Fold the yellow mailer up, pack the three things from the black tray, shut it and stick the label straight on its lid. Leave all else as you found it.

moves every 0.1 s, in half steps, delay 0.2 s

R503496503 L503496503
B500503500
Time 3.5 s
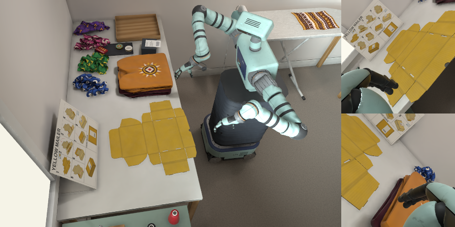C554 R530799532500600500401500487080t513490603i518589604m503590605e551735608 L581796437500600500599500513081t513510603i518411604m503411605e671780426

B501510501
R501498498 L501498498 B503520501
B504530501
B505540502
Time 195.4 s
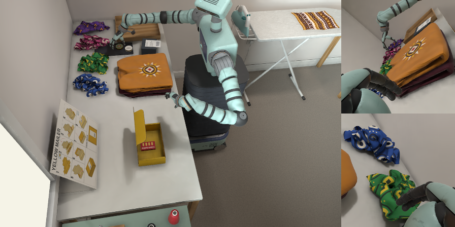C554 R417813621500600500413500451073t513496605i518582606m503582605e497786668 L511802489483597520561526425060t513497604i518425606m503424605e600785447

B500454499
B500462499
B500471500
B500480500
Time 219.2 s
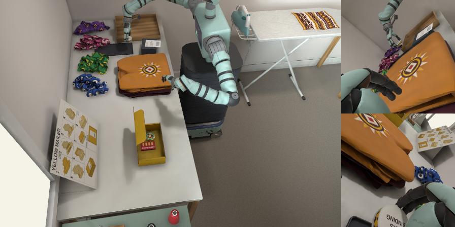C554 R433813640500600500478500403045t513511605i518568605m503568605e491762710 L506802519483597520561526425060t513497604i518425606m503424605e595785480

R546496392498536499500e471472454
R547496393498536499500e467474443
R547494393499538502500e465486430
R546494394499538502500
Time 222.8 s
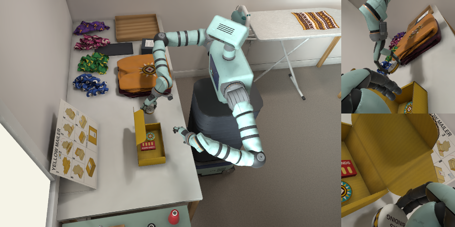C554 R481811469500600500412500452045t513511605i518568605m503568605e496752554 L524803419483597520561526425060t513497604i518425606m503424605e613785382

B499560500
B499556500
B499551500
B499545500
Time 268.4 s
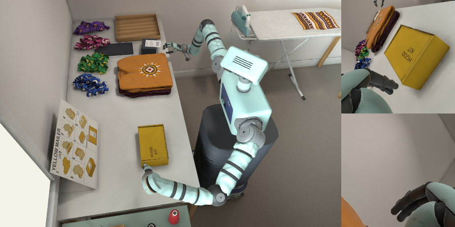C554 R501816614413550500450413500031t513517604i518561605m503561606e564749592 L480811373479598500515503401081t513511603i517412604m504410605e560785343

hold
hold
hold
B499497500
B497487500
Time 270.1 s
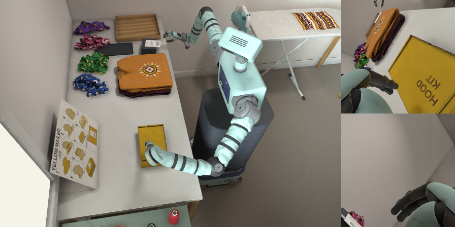C554 R501816646413550500450413500031t513517604i518561605m503561606e565748625 L481812405479598500515503401081t513511603i517412604m504410605e561785376

hold
hold
hold
R488508487
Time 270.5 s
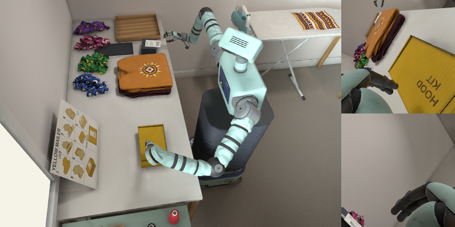C554 R502817647413550500450413500031t513517604i518561605m503561606e564749625 L482811406479598499515502401081t513511603i517412604m504410605e561785376

R474524481500502500500
R469530484
R468524491
R467520495
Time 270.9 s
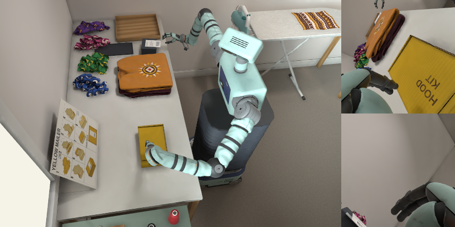C554 R498821644413550500450413501031t513517604i518561605m503561606e562753625 L482811405479598500515503401081t513511603i517412604m504410605e561785376

R470516498
R483508498
hold
hold
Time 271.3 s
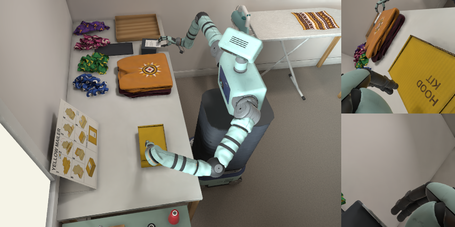C554 R491825643413550500450413501031t513517604i518561605m503561606e559758624 L481811405479598499515503401081t513511603i517412604m504410605e561785376

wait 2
R501496498
R504494498
R504494498
hold
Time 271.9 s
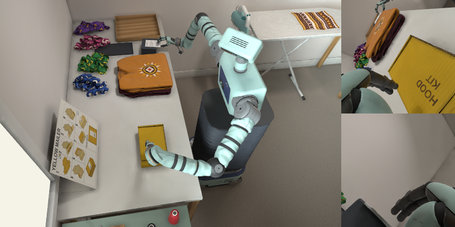C554 R490826643413550500450413501031t513517604i518561605m503561606e559758624 L482811405479598499515503401081t513511603i517412604m504410605e561785376

hold
Rt500505500i500495500m500494500
hold
Ri500494500m500494499
Rt500504500i500494500m500494499
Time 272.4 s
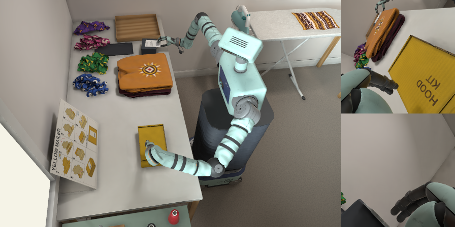C554 R490825643413550500450413501024t513521604i518557606m503557606e559758624 L482811405479598499515503401081t513511603i517412604m504410605e561785376

Rt500504500i500494500m500494500
Ri500494500
Rt500504500i500494500m500495500
Rt500504500i500494500m500494500
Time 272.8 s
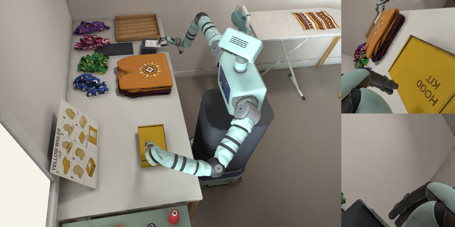C554 R490825643413550500450413501013t513525604i518551606m503550605e559758624 L482811405479598499515503401081t513511603i517412604m504410605e561785376

Rt500504500i500494500m500494500
Rt500504500i500494499m500495500
Rt500504500i500496499
hold
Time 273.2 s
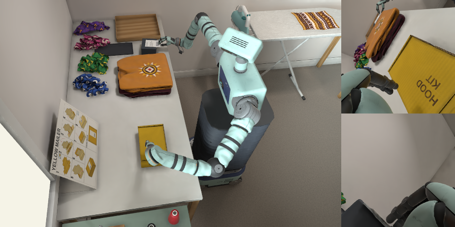C554 R490825643413550500450413501003t513529604i518545606m503544606e559758624 L482811405479598499515503401081t513511603i517412604m504410605e561785376

Rt501511496i499493497m501496497
Rt502521490i498485493m501492495
Rt503528485i498480489m501489493
Ri498481490
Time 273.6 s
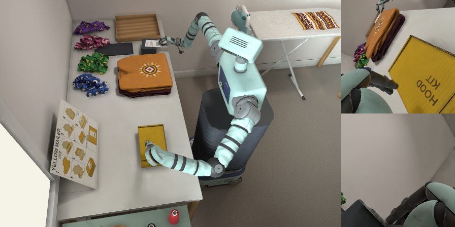C554 R490825643413550501450413501000t513532604i518542605m504543605e559758624 L482811405479598499515503401081t513511603i517412604m504410605e561785376

Rt503525487
hold
hold
R506474500 Lt500490501i500506501m500506500
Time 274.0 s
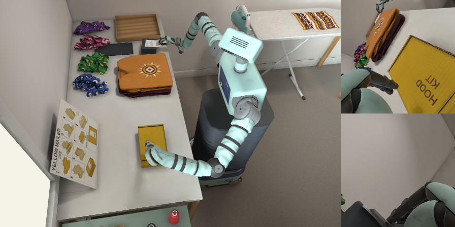C554 R490825643413549501451413501000t512533603i517541605m502543605e559758624 L482811405479598500515503401081t513511603i517412604m504410605e561785376

R508446499 Lt500484501i500511501m500511500
R513430500 Lt500485501i500511500m500512500
R513424498 Lt500488500m500512500
R510424498502500501500 Lt500488500i500507499m500512500
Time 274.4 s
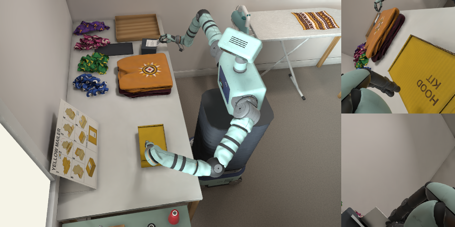C554 R491816643414550501450414501000t513534603i517541605m502541604e563749624 L481811405479598499515503401063t513497605i517423606m504420605e561785376

R507422498 Lt500494500i500511500m500512500
R499410492 Lt500495500i500507500m500505500
R493406481500498500500 Li500505500m500505500
R479432448 Lt500498500m500501500
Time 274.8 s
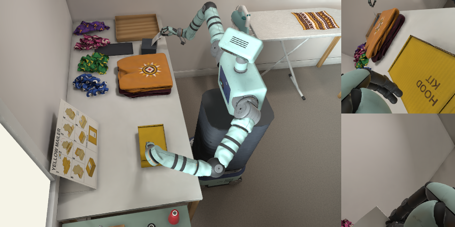C554 R492802642413550502450413500000t513534603i517541605m502541604e568739624 L482811405479598500515503401043t513488605i517432605m504433605e561785376

R465464418499496502500 Lt500488498i500508499m500505499
R457484405499494502500 Lt500498500i500502500m500501500
R456492404500494500500 Lt500489498i500508499m500505499
R456494404500494500500i498481489m502491495 Lt500505501i501498501m500499501
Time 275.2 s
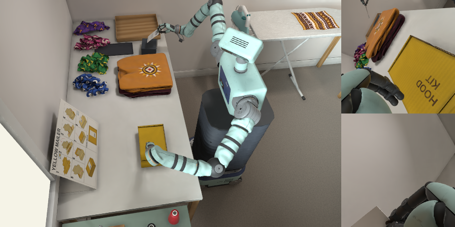C554 R485789627413550500450413500000t513534603i517541605m502541604e575728621 L482811405479598500515503401030t513480604i517438605m504437605e561785376

R457492403
R458492401500496500500
R458492401500494500500 Li500498500m500499500
R458492401500494500500
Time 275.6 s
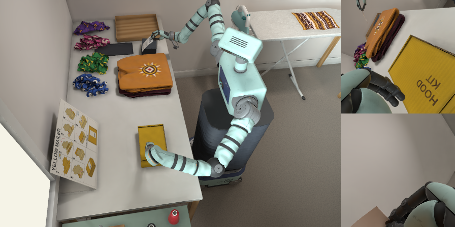C554 R477789608414550498450414499000t513534603i518541605m504542605e572731622 L481811405479598499515503401034t513483605i518437606m504436606e561785376

R461492401500496500500
R468494399500496500500
R475494397500494500500
R485494395e441538489
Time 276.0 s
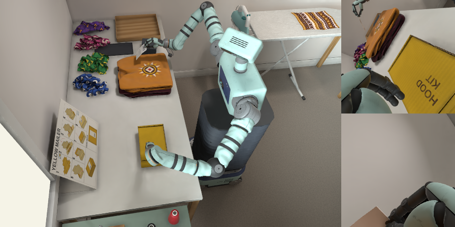C554 R467788583414550495450414497000t513534603i518541605m504542605e561740622 L481811405479598499515503401037t513485605i518436606m504436605e561785376

R496496394500496503500e435532484
R500496392500494503500e433540477
R503496392500494500500
R505498393
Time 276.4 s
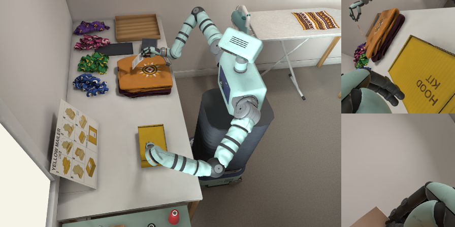C554 R465787560414550492451413495000t513534603i518541605m504542605e548748619 L482811405479598499515503401037t513485605i518436606m504436605e561785376

R505494393500496500500
R505496393500494500500
R506498395500494500500
R507498393e429544429
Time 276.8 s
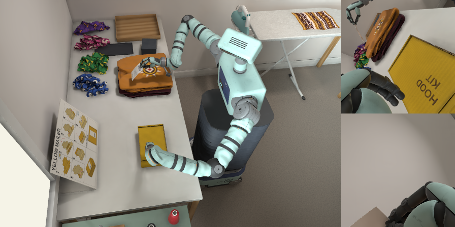C554 R465787536414550489450414493000t513534603i518541605m504542605e533758610 L481811405479598499515503401037t513485605i518436606m504436605e561785376

R510500393499496502500e434542420
R515502394e441542415
R516506395500498500500
R520508396
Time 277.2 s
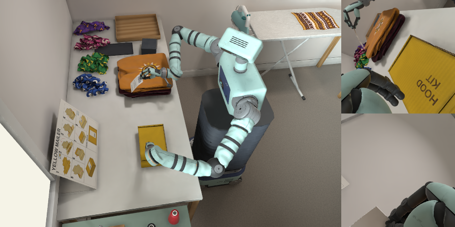C554 R467788515414550487451413493000t513534603i518541605m504542605e522765597 L482811405479598500515503401037t513485605i518436606m504436605e561785376

R526510396
R528512397e471538396
R529512398e480532394 L500498503
R529512398e490532394 L492506506
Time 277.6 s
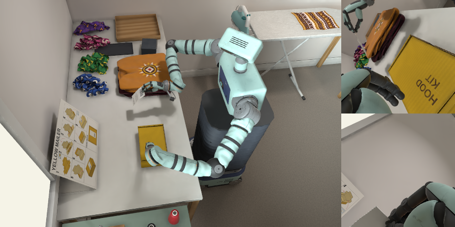C554 R471791492414550487450413492000t513534603i518541605m504542605e512776576 L481811405479598500515503401037t513485605i518436606m504436605e562785376

R529512398500500500500e499528394 L485512511500502500500
R528514400e506526395 L491510508
R528512400e515520397 L496500505
R529512401e522514398 L502496501499500502500
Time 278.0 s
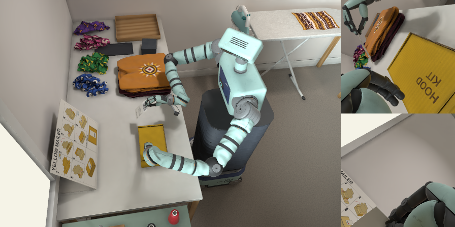C554 R477794469414550487451413492000t513534603i518541605m504542605e510783552 L479814406480598500514503401037t513485605i518436606m504436605e560786378

R529512401e529510398
R529512401500500500500e536508399 L503496503
R526510409t504523489i498482490m500489494e540504408
R516506445
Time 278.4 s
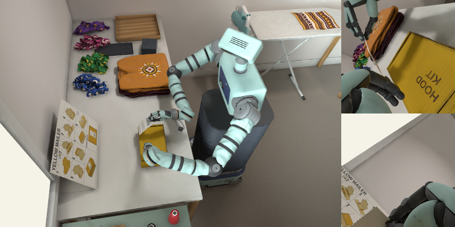C554 R483798446414550488451413493000t513534603i518541605m504542605e515786529 L479814406479598500514502401037t513485605i518436606m504436605e559786378

R506500484
hold
Rt504523488i498481490m501491495
hold
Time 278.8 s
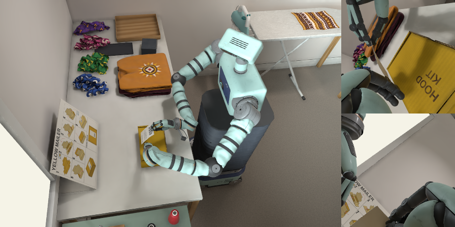C554 R486799436414550488451413492000t513534603i517541605m503541605e521787516 L479814406479598500514503401037t513485605i518436606m504436605e559786378

hold
Rt503523488m500490493
R500498506
hold
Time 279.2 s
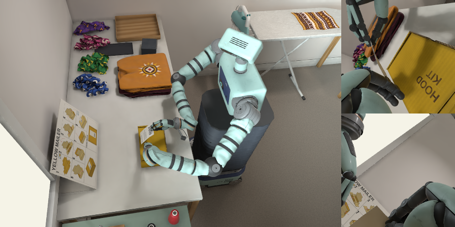C554 R486799436414550488451413492000t514534603i518541605m505541605e521787516 L479814406479598500514503401037t513485605i518436606m504436605e559786378

R502496504
Rm501491494
hold
R506508502500498500500
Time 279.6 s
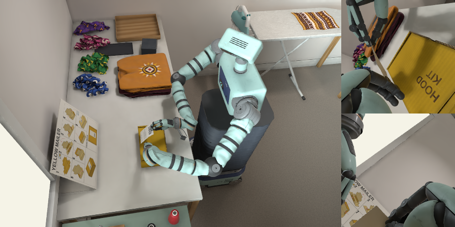C554 R486799436414550488451413492000t513534603i518541605m503541604e521787517 L479814406479598500514502401037t513485605i518436606m504436605e559786378

R510530506504494501500m502492495
R515540507504492501500 L499502523
R518534507 L493510560
R522530508 L490514586
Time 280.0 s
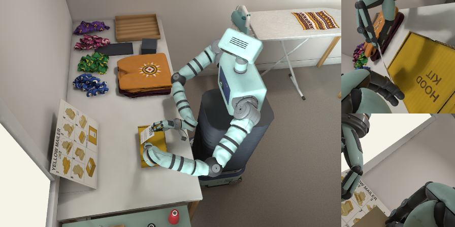C554 R487804437414550486451413489000t513534603i518541605m502541604e521789518 L479814406479598500514503401037t513485605i518436606m504436605e559786378

R529534506500500503500e514516493 L487514592
R532540506e519518490 L489520590
R530542505499500504500e521524491 L491532584
R523532504499500504500e516520493 L495534564
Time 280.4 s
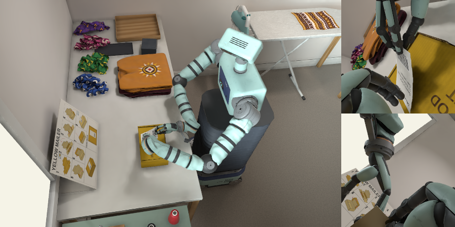C554 R493813438414549485453413488000t513534603i518541605m503541604e524794518 L475819426479598499514502401037t513485605i518436606m504436605e553791386

R512514505 L498528533
R503500503 L501516508
hold
hold
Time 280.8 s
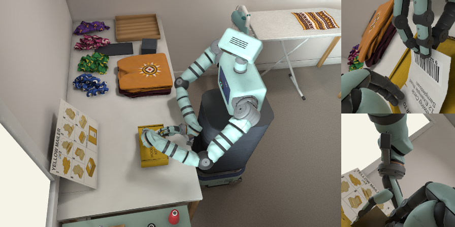C554 R495818438413547485454412489000t513534603i518541605m503541604e527797517 L474825435479598499514502401037t513486605i518436606m504436605e552795390

hold
Rt502517492i498485492m501494496
Rt500506498i499495498m501498499 Lt501500500
Rt500499500i500501500m500501500
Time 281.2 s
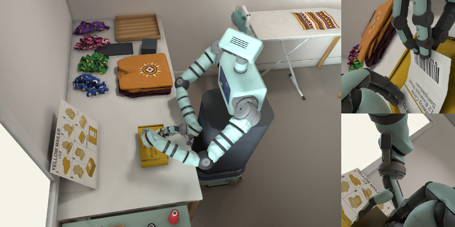C554 R495818438413547485454412489000t513534603i518541605m503541604e527797517 L474825435479598499514502401037t512486605i518436606m504436605e552795390

Rt500499500i500501500m500501500
Rt500498500i500502500m500502500
Rt500498500i500502500m500502500
Rt500494500i500507500m500507500 Li500500499
Rt500487501i500513500m500512500
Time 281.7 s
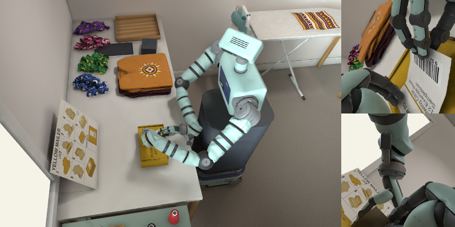C554 R496818438413547485454412489000t513532603i518543605m503543605e527797517 L474825435479598499514502401037t512486605i518436606m504436605e552795390

Rt499485501m500511501 Lt501500500
Rt499486501
Rt499491500m501503500 Li500500501
Lt502500500
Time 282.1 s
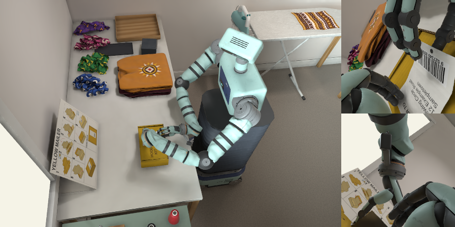C554 R496818438413547485454412489023t514519604i518555605m503555605e527797517 L474825435479598499514502401037t512485604i518436605m504436605e552795390

hold
Rt498500500
Rt498501500
Rt498503500
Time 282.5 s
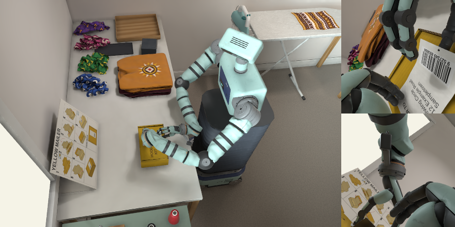C554 R496818438413547485454412489030t513513604i518557605m504556605e527797517 L474825435479598499514502401037t512486604i518436605m504436605e552795390

Rt498503500
Rt498504500
hold
Rt499503500
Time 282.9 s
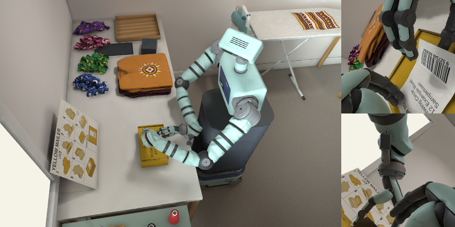C554 R496818438413547485454412489028t513516604i518557605m504556605e527797517 L474825435479598500514503401037t512486604i518436605m504436605e552795390

R499498504 Li500499500
hold
hold
hold
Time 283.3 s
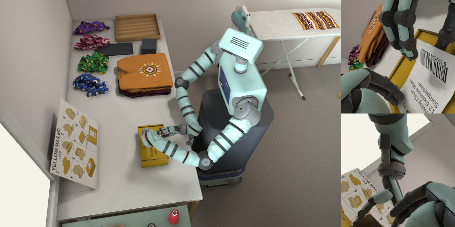C554 R495818438413547485454412489025t513519604i518557605m504556605e526797517 L474825435479598500514503401037t512486604i518436605m504436605e552795390

R527490505t500501500 Lt503499501
R553488509t501502500
R559502508500502494500
R556520506500504487500e537542500
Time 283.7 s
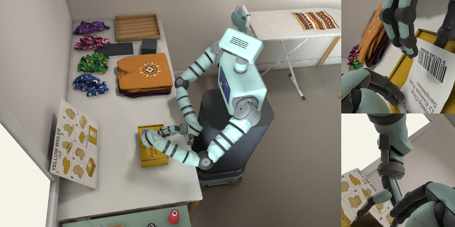C554 R498817438413547485454412489024t512520604i518557605m504556605e527798517 L474825435479598499514502401037t512486604i518436605m504436605e552795390

R547542503500506479500t500501500e544546498
R534560503499506473500e536532494
R510564501502504464500e511506493
R486558498504502459500e493492499 L504504501
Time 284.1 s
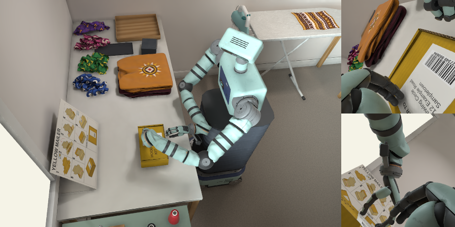C554 R509822440418555487446417490022t513521604i518557605m504556605e534806518 L474825435479598499514502401037t513485605i518436605m504436605e552795390

R484532500503500471500e492494501 L523504504t503500500
R496508502 L543506505i500501500
Rm500502501 L554504507
L554504507
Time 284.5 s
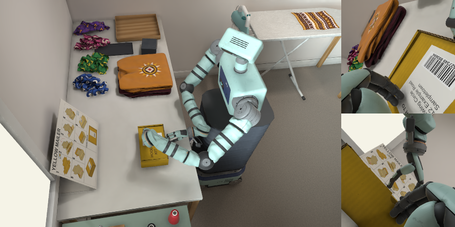C554 R509835439433574490427433489021t513522604i518557605m504555604e535806517 L476825435479598499514502401037t512485605i517435605m504436605e553795389

Rm500502501 L553504506
Rm500502501 L553504506
Rm500503501 L554504507t503500500
L552504507
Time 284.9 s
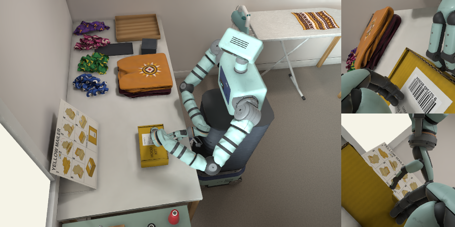C554 R509835439434574490427433489021t513522604i518557605m504555605e535806517 L487825437478598499514502401037t512485605i517436605m504436605e561798384

L533504505
L511502502t503501500i500499500
Rm499504501
hold
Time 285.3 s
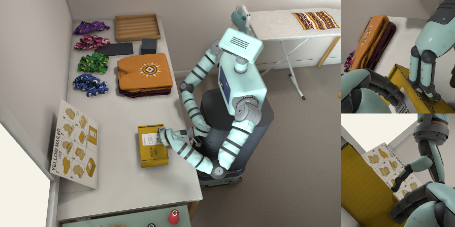C554 R510835439434574490427433489022t513522604i518557605m504555605e534806517 L497825438478598499514502401036t512485604i517436605m504436605e568799380

R502494507t500497500i500503500m499507501 L503494500t503503500i501496500m500498500
R512476539t500492500i500509500m499514500 L502458494501498498500t504510500i501490500m500492500e497484492
R521456574t500492500m500514500 L505420485503492500500t501509500i500492500e495464478
R518446587m501505499e476516574 L514424462507476501500t498505500i500496500e524464463
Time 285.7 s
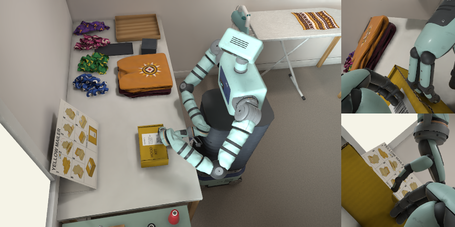C554 R510834441434574490427433489026t513520604i518558605m503560606e533806520 L497824438479598499514502401040t514487604i518434605m504434605e567797379

R510440587m501499500e498534582 L522446437511460499500e557476454
R501436585502500501500m500496500e517542585 L527462423514454499500e575482456
R492438586e515534584 L525470419514452499500e579484463
R480444588502500501500e508520586 L524474420514452499500e577484469
